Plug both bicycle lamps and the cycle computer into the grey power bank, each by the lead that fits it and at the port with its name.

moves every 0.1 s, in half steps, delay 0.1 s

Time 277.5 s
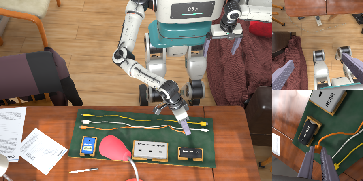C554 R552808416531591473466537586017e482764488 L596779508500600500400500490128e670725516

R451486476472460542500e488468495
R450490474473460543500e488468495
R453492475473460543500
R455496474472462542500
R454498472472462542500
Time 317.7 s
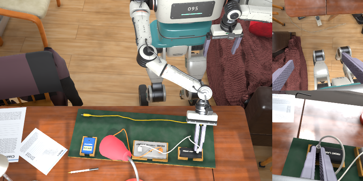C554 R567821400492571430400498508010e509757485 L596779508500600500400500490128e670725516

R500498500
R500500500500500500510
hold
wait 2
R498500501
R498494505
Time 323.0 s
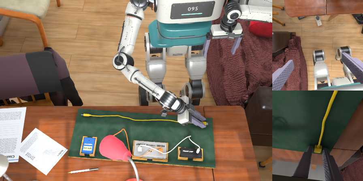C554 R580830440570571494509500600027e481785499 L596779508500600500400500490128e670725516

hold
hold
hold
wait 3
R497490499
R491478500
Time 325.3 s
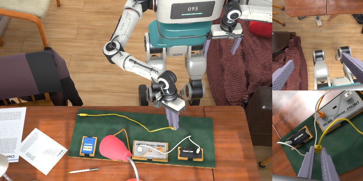C554 R536806419512593465426532559017e470754490 L596779508500600500400500490128e670726516

R435496457465462541500
R437498456465462541500
R439498457467464540500
R447504464471468535500
R459514469476474528500
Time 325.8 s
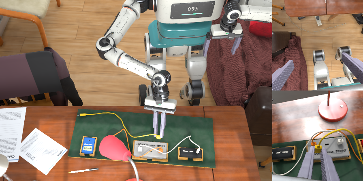C554 R519805407496578438403511521017e461754495 L596779508500600500400500490128e670726516

R473528474482482518500
R483540480489490510500e496510505
R493542486496496505500e503512501
R497540490e508516498
R499532494
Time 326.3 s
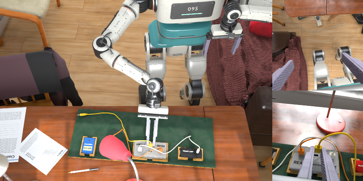C554 R513814401494570429400500508017e459757497 L596779508500600500401500490128e670725516

R500518496
R500508500
R500502500
R500500500
hold
hold
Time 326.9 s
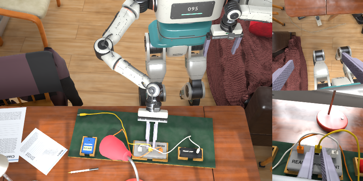C554 R513817401494570429400500508017e460759497 L596779508500600500400500490128e670725516

R501504502
R499508503501500502500
R499508503
R500508500
R500510500
R500512500
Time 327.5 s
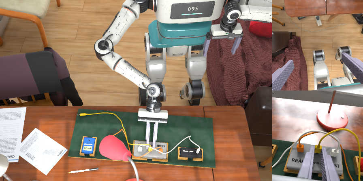C554 R513819401494570429400499508017e460760496 L596779508500600500400500490128e670725516

R499516503
R499522503503500501500
R500528504506500499500
R501532506
R501538506509500500500
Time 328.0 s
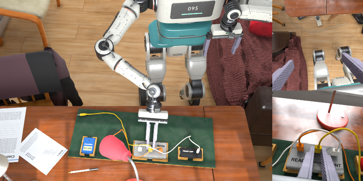C554 R513820401494570429400500508017e460761497 L596779508500600500400500490128e670725516

R500542509
hold
hold
R501528506
R500518504506498499500
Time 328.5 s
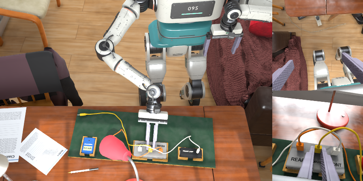C554 R513821401494570428400499508017e461761497 L596779508500600500400500490128e670726516

R500508504504498500500
R501502502503500501500
R501498502
R500494500500500500500
hold
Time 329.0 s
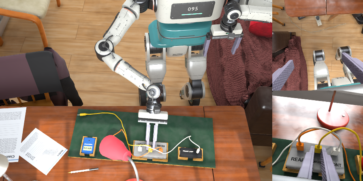C554 R513821401494570429400499508017e460761497 L596779508500600500401500490128e670726516

hold
hold
R500494500498500501510
R500494500498500501509
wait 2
R499502503
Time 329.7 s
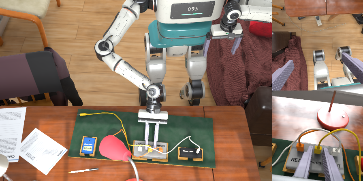C554 R513820401494570429400499508027e460761497 L596779508500600500400500490128e670725516

R499496507
R500484513
R501468524e483480507
R500458534503498501500
R491456543508492507500
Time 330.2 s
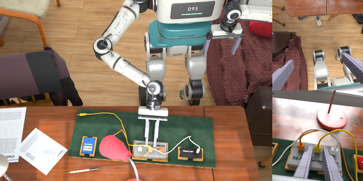C554 R513816404494570429400499508026e458758498 L596779508500600500400500490128e670725516

R478460545514486513497
R462470547522478520500
R446480548528470528500
R436490547534464534500
R432494547537462537500
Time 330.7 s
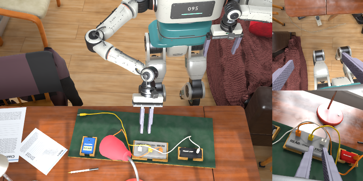C554 R505807416494579439402484489023e449750503 L596779508500600500400500490128e670725516

R428494547538462539500
R426494548538460539500
R425496546538460539500e492472506 Le500500500
R427496545537460537500
R425500546537460537500
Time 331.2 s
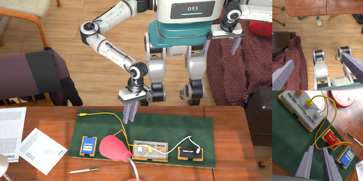C554 R483805431479592467428463442023e445741507 L596779508500600500401500490128e670725516

R425506546537460540500
R423508543537460540500
R423510543537460540500
R423512543537462537500
R425512542537462537500
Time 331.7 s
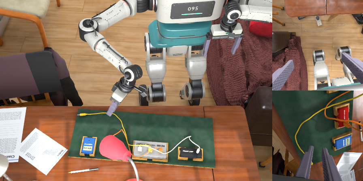C554 R464806442457589484465468412023e444740508 L596779508500600500400500490128e670725516

R426512539536462538500e493498508
R429514537532464535500e490496512
R438520528526470529500
R446528522522478520500
R456538512513488511500
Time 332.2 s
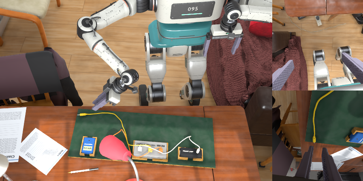C554 R443811452432573492507495400023e440741512 L596779508500600500400500490128e670726516

R466546504505494506500
R475546500
R480540497
R486530498
R493518499
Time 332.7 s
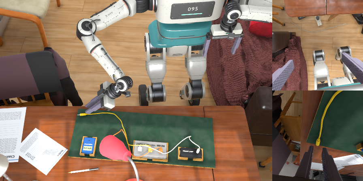C554 R435823453430571492511500401023e440745512 L596779508500600500400500490128e670726516

R497508499
hold
R500500500
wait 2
R496504500
R493510499
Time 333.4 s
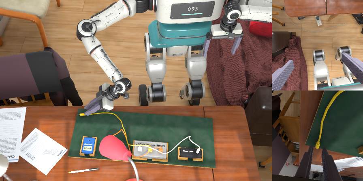C554 R435824453430571492511499401023e440745512 L596779508500600500400500490128e670726516

R488514499
R484518499
R481520499502500499500
R481518499
R487514498
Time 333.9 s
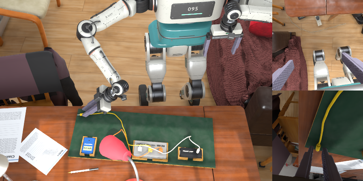C554 R430829452430571493511500401023e440747513 L596779508500600500400500490128e670726516

R490510498
hold
hold
R500500500500500500477
hold
hold
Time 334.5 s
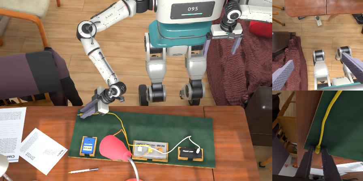C554 R429831452430571492511500401023e439747513 L596779508500600500400500490128e670726516

hold
hold
hold
R503490501
R508480503
R514464502
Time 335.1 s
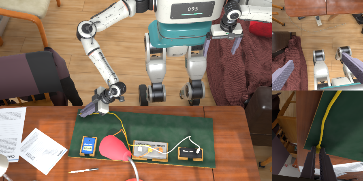C554 R429829452430571492511500401010e439747513 L596779508500600500400500490128e670726516

R521450501497502499500
R522446495492508493500e494476505
R521448489488514486500
R518460484480522479500
R513472477473530474500
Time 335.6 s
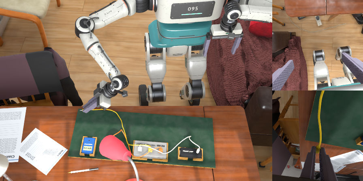C554 R435816451435576492503492400010e437742515 L596779508500600500400500490128e670725516

R511480469469536467500
R508482464465538464500
R508484464464538465500
R508484464464538465500
R509484461464538462500
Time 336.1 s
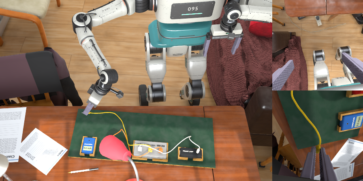C554 R437811443456589486467470410010e435741519 L596779508500600500400500490128e670725516

R507484462464538462500
R507488462464538465500
R508490460464538465500
R508492460465538464500
R506496461464538462500
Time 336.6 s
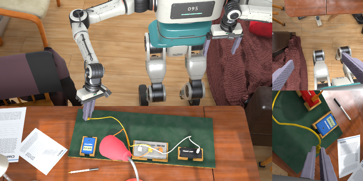C554 R440807432479592467427463443010e431742526 L596779508500600500400500490128e670725516

R505496461463538463500
R504494460464538465500
R504494460465538464500
R505498461466536466500
R501506468471532470500
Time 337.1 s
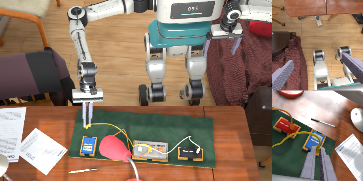C554 R441806420494580440402484489010e427745534 L596779508500600500401500490128e670725516

R500514475476526476500
R501528484483516484500
R502540490491508491500e501500493
R500542496e504502491
R499536498499502498500
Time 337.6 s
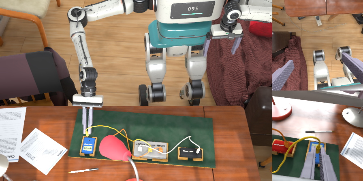C554 R441813415495570428400500507010e428746534 L596779508500600500401500490128e670725516

R499532503
R500520500
hold
R500502500
hold
